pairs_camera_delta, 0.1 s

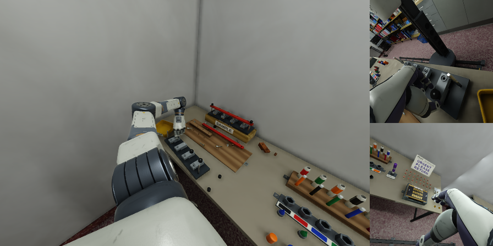R 461 396 -244, 0 81 59, 92 -23 32, 96, tips 15 -12 123, 21 106 124, 4 106 125, -13 107 122, -28 104 102. L -51 84 829, 0 81 59, 1 -59 81, 18, tips 17 -24 124, 15 -70 125, 7 -44 67, -10 -42 59, -22 -40 53. Base. Head 67 36. Camera 609, 0 -81 -59

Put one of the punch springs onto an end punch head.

R: position x=+0 y=+0 z=+0 | L: position x=+0 y=+0 z=+0 rotation rx=+0.0 ry=+0.1 rz=+0.0 grip=+1 thumb thumb_x=-1 thumb_y=+0 thumb_z=+0 index index_x=+0 index_y=+0 index_z=+0 middle middle_x=-1 middle_y=-1 middle_z=+4 ring ring_x=+0 ring_y=+1 ring_z=+4 little little_x=+1 little_y=+1 little_z=+3 | base forward=+0 left=+0 turn_left=+0.0 | head pan=-0.1 tilt=+0.0
